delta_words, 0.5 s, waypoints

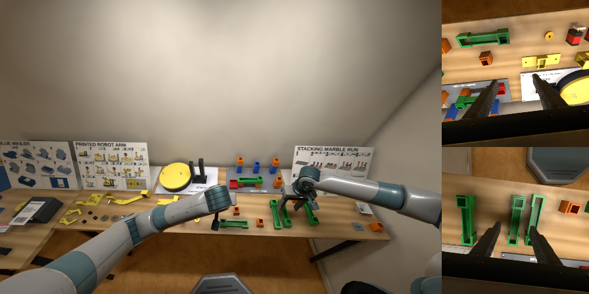R 337 729 327, 0 100 0, -100 0 6, 65. L -9 661 330, 0 91 42, -100 0 -1, 78. Base. Camera 813, 0 69 73, 100 0 0

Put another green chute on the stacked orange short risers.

R down 61 close 24 L right 0 B500500500
